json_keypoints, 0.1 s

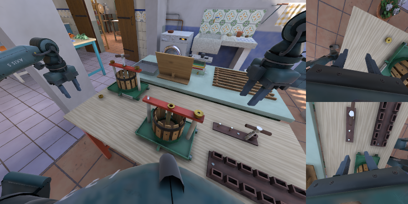R 433 -297 270, 0 -1 -100, -100 0 0, 44. L 476 467 190, -2 1 -100, 98 -19 -2, 53. Base. Head 7 43. Camera 112 10 509, 73 9 -68, 12 -99 0
{"right": {"points": [432.7, -295.5, 390.1, 464.5, -297.2, 270.1, 400.8, -297.1, 270.1]}, "left": {"points": [478.2, 465.8, 309.7, 511.8, 459.7, 188.9, 439.7, 473.6, 190.5]}, "base": [0.0, 0.0, 0.000], "head": [0.123, 0.750]}

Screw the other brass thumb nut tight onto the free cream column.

{"right": {"points": [432.9, -295.4, 390.1, 464.6, -297.2, 270.1, 400.9, -297.1, 270.2]}, "left": {"points": [492.3, 515.1, 303.7, 526.4, 511.6, 182.9, 453.4, 519.8, 184.5]}, "base": [-0.1, 0.2, 0.000]}
